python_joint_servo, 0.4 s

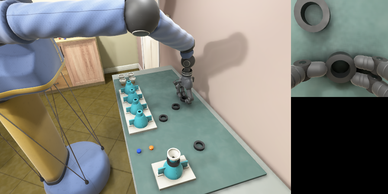R joints 94 19 -123 75 -60 11 50, 896 -129 22, 0 0 -100, -13 99 0, 39, tips 0 -31 158, 15 31 160, -15 29 160. Torso joints 760. Base. Camera 551 -953 668, 9 81 -58, 99 -16 -6
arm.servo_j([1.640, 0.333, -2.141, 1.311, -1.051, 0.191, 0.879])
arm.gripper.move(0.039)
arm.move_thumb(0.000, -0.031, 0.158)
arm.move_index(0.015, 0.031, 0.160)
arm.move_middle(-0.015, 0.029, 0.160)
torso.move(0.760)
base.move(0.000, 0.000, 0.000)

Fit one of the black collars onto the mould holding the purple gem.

arm.servo_j([1.733, 0.360, -2.126, 1.392, -1.104, 0.229, 0.914])
arm.gripper.move(0.024)
arm.move_thumb(0.000, -0.026, 0.157)
arm.move_index(0.015, 0.024, 0.158)
arm.move_middle(-0.015, 0.025, 0.158)
